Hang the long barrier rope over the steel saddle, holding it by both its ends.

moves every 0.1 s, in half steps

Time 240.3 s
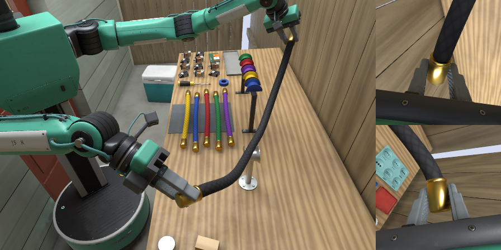C541 R491600314579550464543414474028e356582353 L588601475553583516422541548029e488593516

hold
hold
hold
hold
R493504504498502498500 L492502502
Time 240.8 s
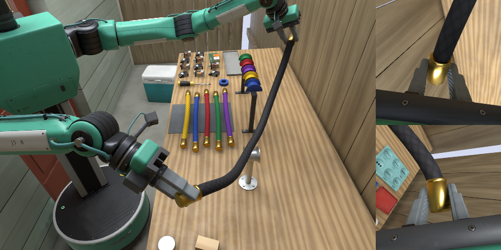C541 R491600314579550463543413474028e356582353 L588601475553583516422541548029e488593516

R492512510e500502502 L485510499498498500500
R492526520 L478522494
R491534528 L471534490e496512519
R496548531 L469546480
R505552534 L472550471
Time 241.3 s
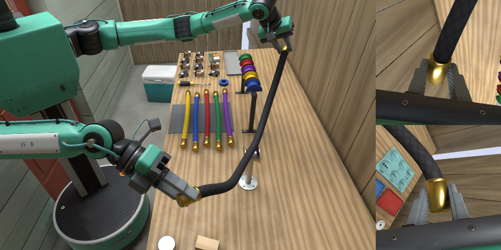C541 R491610320578549462542413474028e354584351 L582611472553583515422541547029e487596522

R510554539502500500500 L470552463
R510554541504502501500e522528520 L467552460
R507552544508502500500e520524520 L461552457498494500500
R505548544513502502500 L455548458495484503500
R503546542515504501500 L453544459491476506500
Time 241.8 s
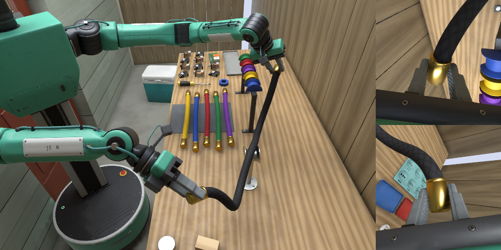C541 R494625330577553464543416467028e357591354 L573626461550585517418541539029e486602522

R501546543517506503500 L452544457487470507500
R501544545519504502500 L450544457486466509500
R501544545519504502500 L445544460487466509500
R496544542521506502500e518524519 L441542459488466511500
R496542542523508503500e515520522 L439542459486466511500
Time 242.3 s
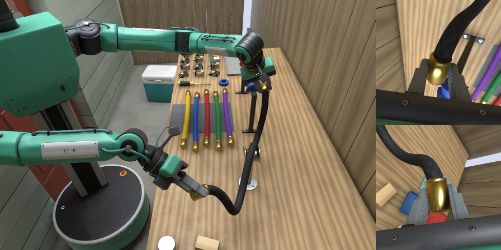C541 R495638341574560470542424451028e360598358 L560638450537591520407536508029e486608515

R495542544525508503500e517526521 L434542458486466513500
R492544542527508503500e512530518 L433542461489466515500
R492544538527508503500e512532518 L431542463489466515500
R490544539527506505500e512530518 L427542464489468515500
R488544539527506505500e509530516 L426544468491468514500
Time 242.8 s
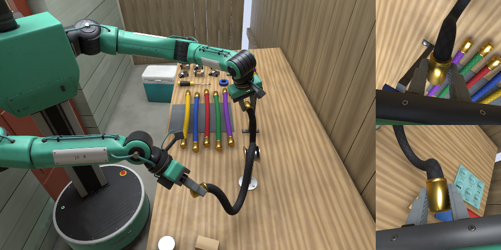C541 R494650352570569481541440431028e362604361 L542651440519596519406523475029e485616509

R487542537529508502500e505532515 L424544468491466514500e495522487
R485544536529508502500e503534514 L425544470491466514500e499510494
R482546534527508503500 L423544473491466514500e500502500
R480546533527508503500 L420546476493464514500e496514501
R480548531527508503500 L420546478494464511500e491526498
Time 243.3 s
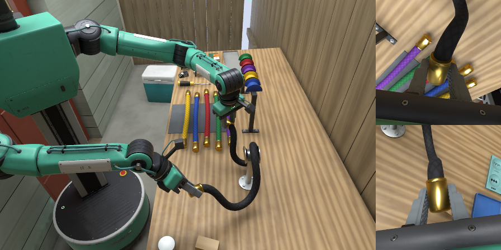C541 R491663360567574495536462415028e361613362 L522664432501599516417510445029e484620509

R479548529527508503500 L420548479494464511500
R479550529525506503500 L421548481496464511500
R477550527525506503500 L421550483498462509500
R476550523523506503500 L425550485497462507500
R477550519521506502500 L428552488497464507500
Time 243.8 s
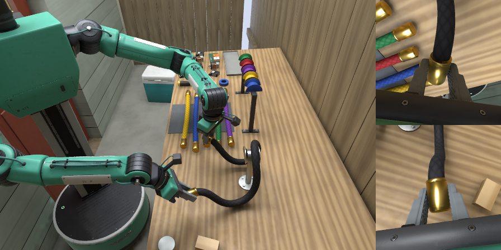C541 R486678367564576508532483407028e358623363 L502678428488599511440502420029e480630510

R477552519519506502500 L431552490499464506500
R477550517517506503500e494530511 L437550490501462504500
R478552513515504501500e494530511 L439552492501464504500
R478554511513504502500e495534515 L444554495500472502500
R478556511510502500500e497534517 L451556498500480502500
